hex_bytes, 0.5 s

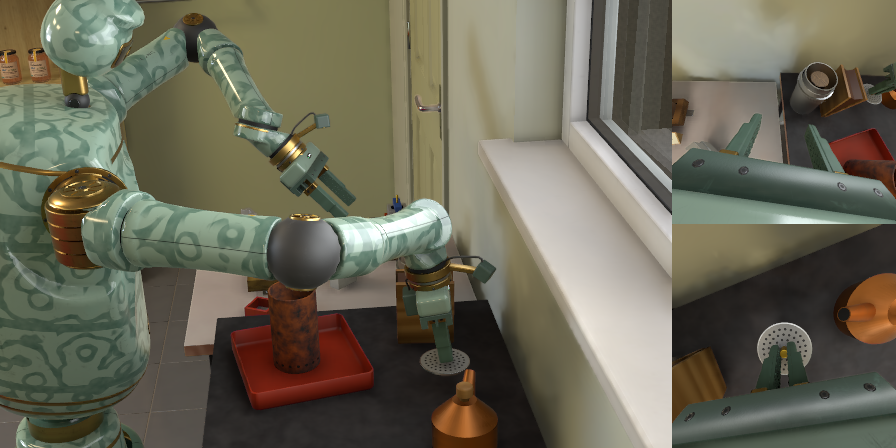R 126 815 1364, 17 99 -2, -6 -1 -100, 10. L -22 698 1684, 69 71 -15, -21 0 -98, 61. Base. Camera 885, -2 40 92, 100 5 0

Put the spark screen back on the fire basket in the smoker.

8975EE3427F08177FBEE080080080080080080071F800800800
